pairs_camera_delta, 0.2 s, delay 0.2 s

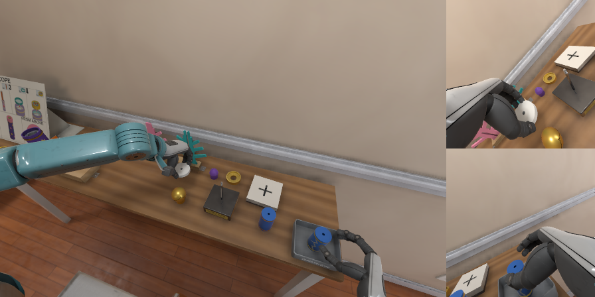R 285 242 501, -42 -26 87, 86 -42 29, 50, tips 15 14 124, 21 79 125, 4 80 125. L -134 63 621, 0 71 71, -47 63 -62, 43, tips 17 -18 124, 22 -77 125, 4 -76 125. Base. Camera 1423, 0 -70 -71

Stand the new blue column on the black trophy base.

R: position x=-44 y=-27 z=+14 rotation rx=-3.6 ry=-4.3 rz=-35.6 grip=+2 thumb thumb_x=+0 thumb_y=-1 thumb_z=+0 index index_x=+0 index_y=+2 index_z=+0 middle middle_x=+0 middle_y=+0 middle_z=+0 | L: position x=+0 y=+0 z=+0 grip=-15 thumb thumb_x=+4 thumb_y=-38 thumb_z=-13 index index_x=-2 index_y=+27 index_z=-8 middle middle_x=+1 middle_y=+14 middle_z=-4 | base forward=+0 left=+0 turn_left=+0.0
